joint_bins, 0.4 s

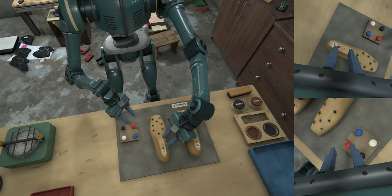R joints 25 18 -30 108 -143 86 -10, 484 -68 884, 36 41 -84, 76 -65 1, 35. L joints 70 11 -50 42 -102 79 -59, 647 69 946, 10 -54 -84, -98 -18 -1, 26. Torso joints 417. Base. Camera 833 -33 1599, -52 8 -85, 22 97 -4

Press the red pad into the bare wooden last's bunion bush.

128 123 123 102 122 107 122 81 118 121 124 124 118 100 149 60 128 128 128 128
